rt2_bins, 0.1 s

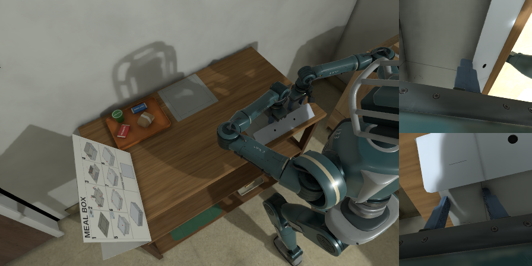R 441 -130 13, 1 0 -100, 1 100 0, 60. L 412 51 46, 0 1 -100, -100 0 0, 0. Base. Camera -83 639 1075, 51 -22 -83, -50 -86 -8

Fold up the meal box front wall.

0 128 128 128 128 128 128 117 118 128 133 128 128 128 255 128 128 128
